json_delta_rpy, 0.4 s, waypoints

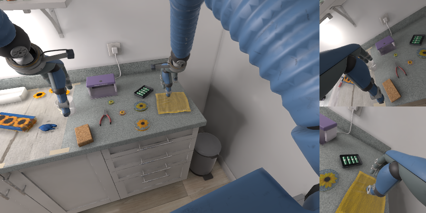R 818 -388 69, 0 -1 -100, 96 -27 1, 55, tips 27 35 198, 42 116 200, 11 116 200, -18 65 107. L 740 116 214, 0 0 -100, -100 0 0, 154, tips 26 17 196, 37 -167 198, 7 -168 200, -22 -169 194. Camera 101 -33 624, 69 -30 -66, -39 -92 0

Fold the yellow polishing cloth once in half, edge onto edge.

{"right": {"position": {"x": 9.0, "y": -22.2, "z": 18.1}, "rotation": {"roll": 0.3, "pitch": -0.6, "yaw": -0.1}, "thumb": {"thumb_x": -0.2, "thumb_y": 0.1, "thumb_z": 0.2}, "index": {"index_x": -0.8, "index_y": -0.7, "index_z": 0.3}, "middle": {"middle_x": 0.0, "middle_y": -0.1, "middle_z": 0.4}, "ring": {"ring_x": 0.0, "ring_y": 0.4, "ring_z": -0.3}}, "left": {"position": {"x": 0.7, "y": -1.9, "z": -0.6}}}
